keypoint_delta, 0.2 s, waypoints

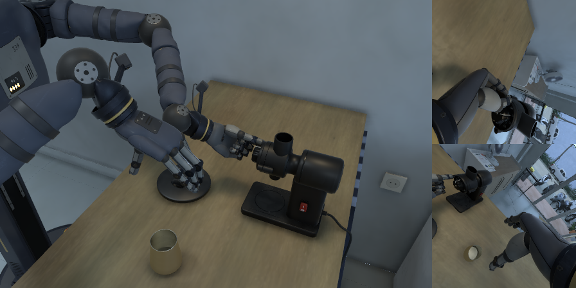R -86 431 465, 0 100 0, 99 0 -16, 96, tips 15 -12 123, 21 106 124, 4 106 125, -13 107 122, -28 104 102. L 121 550 708, 91 0 -40, -26 -77 -58, 0, tips 17 -35 125, 17 -55 126, 7 -43 67, -10 -40 60, -21 -39 54. Base. Camera 717, 1 61 79, 100 -1 0

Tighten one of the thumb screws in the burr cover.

R500500500 L499501498499506498502496506t498488496i501511496m500500497r500499497l500499498 B500500500
